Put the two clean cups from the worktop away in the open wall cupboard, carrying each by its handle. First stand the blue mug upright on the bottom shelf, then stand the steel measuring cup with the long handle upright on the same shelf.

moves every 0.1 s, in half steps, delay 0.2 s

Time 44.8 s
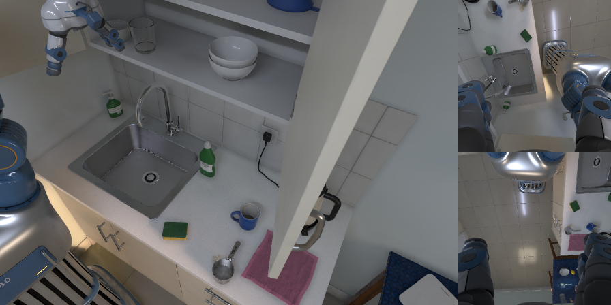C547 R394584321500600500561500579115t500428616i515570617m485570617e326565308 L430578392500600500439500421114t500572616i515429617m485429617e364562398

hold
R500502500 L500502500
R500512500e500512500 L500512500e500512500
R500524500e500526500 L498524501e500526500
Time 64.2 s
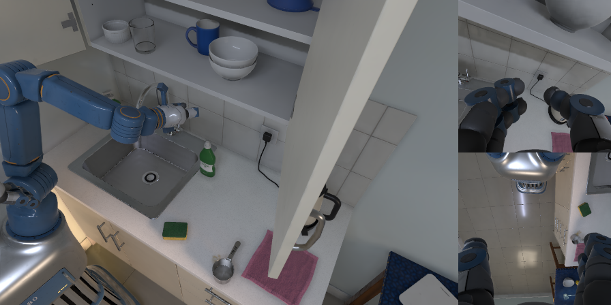C547 R394627321500600500561500579115t500428616i515570617m485570617e326608308 L478645420559539570579457457021t500523616i515479617m485479617e374609407

L527596459482514488500
L527596459482516488500
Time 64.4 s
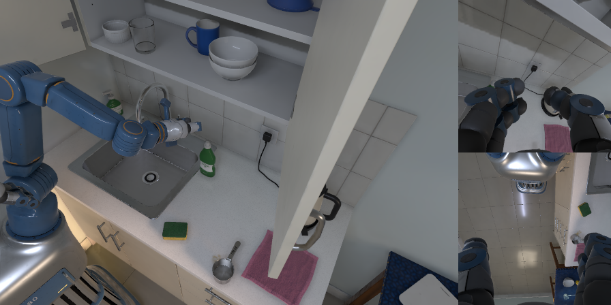C547 R394627321500600500561500579115t500428616i515570617m485570617e326608308 L480653416564540566575451456021t500523616i515479617m485479617e375610407

L525594460480516488500
L525594460479516491500
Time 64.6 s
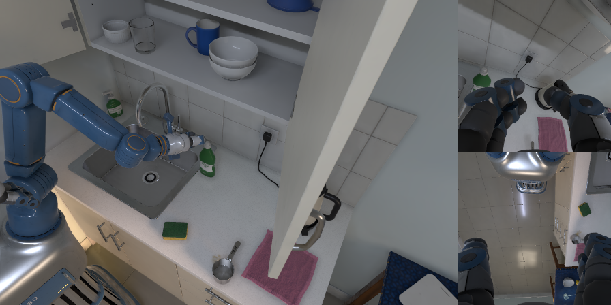C547 R394627321500600500561500579115t500428616i515570617m485570617e326608308 L484666411571541558569443455021t500523616i515479617m485479617e382611406

L525594460479516491500
L525596460477518490500e560528505
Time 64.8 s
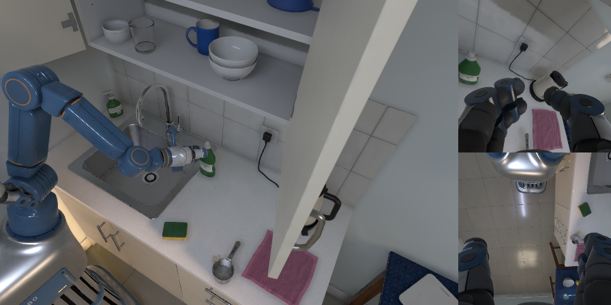C547 R394627321500600500561500579115t500428616i515570617m485570617e326608308 L486677406576541550564437455021t500523616i515479617m485479617e387613405

L525596460477520490500e562536510
L526596462475520491500
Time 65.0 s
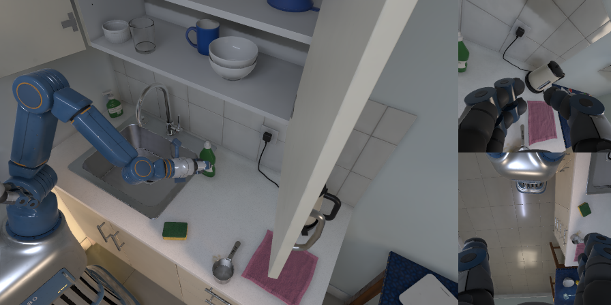C547 R394627321500600500561500579115t500428616i515570617m485570617e326608308 L489685403579542545560433456021t500523616i515479617m485479617e390614405

L525596460473520491500
L524596463474520493500
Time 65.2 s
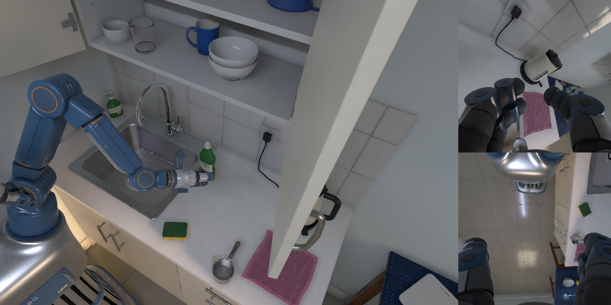C547 R394627321500600500561500579115t500428616i515570617m485570617e326608308 L492698397584543532553426459021t500523616i515479617m485479617e401621407

L524596463475520491500
L525596465473522491500
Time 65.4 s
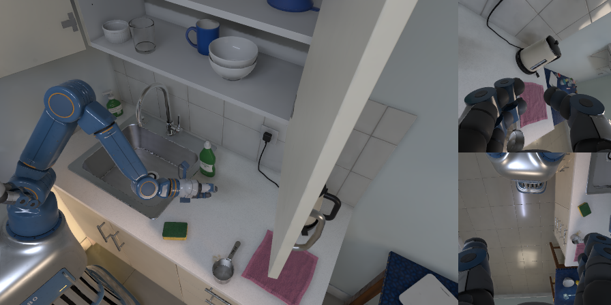C547 R394627321500600500561500579115t500428616i515570617m485570617e326608308 L495709393588543522548421463021t500523616i515479617m485479617e409626408

L525596465473522491500
L525596465472522489500
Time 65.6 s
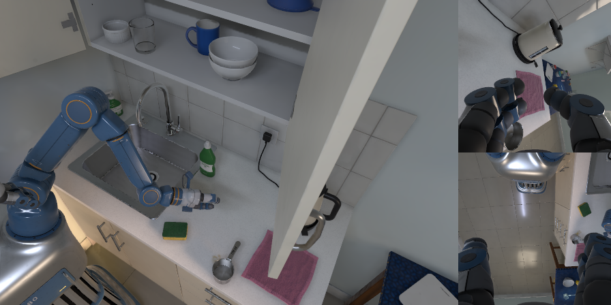C547 R394627321500600500561500579115t500428616i515570617m485570617e326608308 L497720389590542511543416467021t500523616i515479617m485479617e416635411

L525598465470522490500
L524596467473522491500
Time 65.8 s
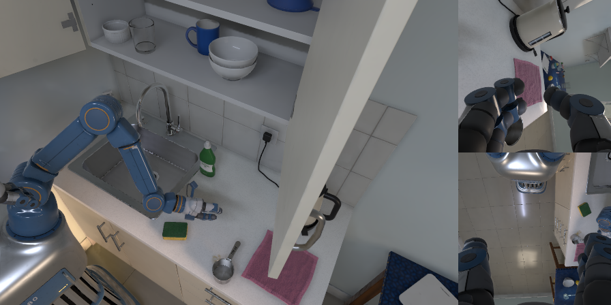C547 R394627321500600500561500579115t500428616i515570617m485570617e326608308 L499728386591540502539413471021t500523616i515479617m485479617e420640412

L523588472475520491500
L520576475477518492500
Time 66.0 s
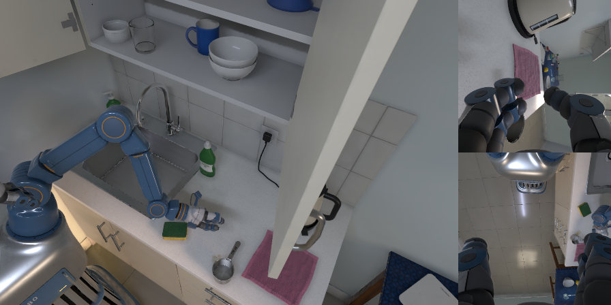C547 R394627321500600500561500579115t500428616i515570617m485570617e326608308 L502739382592537490534409478021t500523616i515479617m485479617e426651416

L514556482483514494500
L510536487490508495500
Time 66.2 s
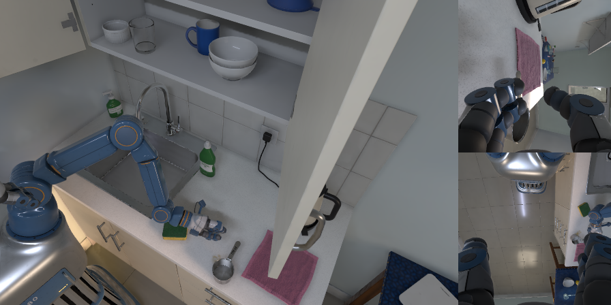C547 R394627321500600500561500579115t500428616i515570617m485570617e326608308 L504749379592533480530406485021t500523616i515479617m485479617e430664420

L507516495
hold
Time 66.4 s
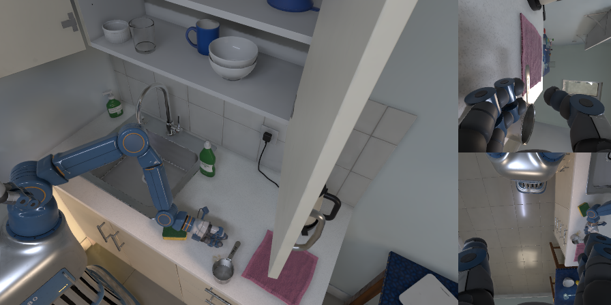C547 R394627321500600500561500579115t500428616i515570617m485570617e326608308 L506756376592529472527404490021t500523616i515479617m485479617e431673422

L501498502
hold
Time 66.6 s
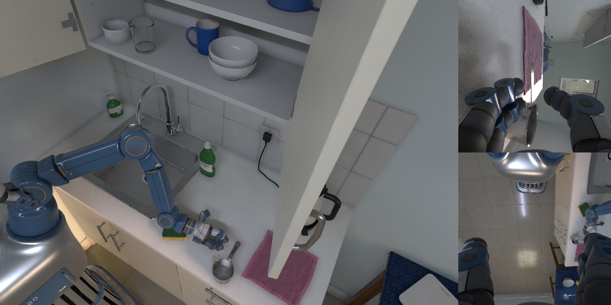C547 R394627321500600500561500579115t500428616i515570617m485570617e326608308 L507758376592528471526404491021t500523616i515479617m485479617e432676422

L502500499
L510504494
L521510488
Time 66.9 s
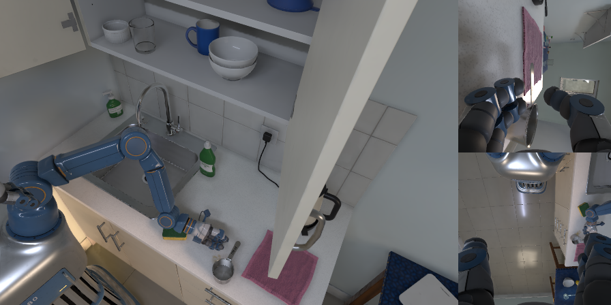C547 R394627321500600500561500579115t500428616i515570617m485570617e326608308 L507758376592528471526404491021t500523616i515479617m485479617e432676422

L529514482
L531516481498500501500
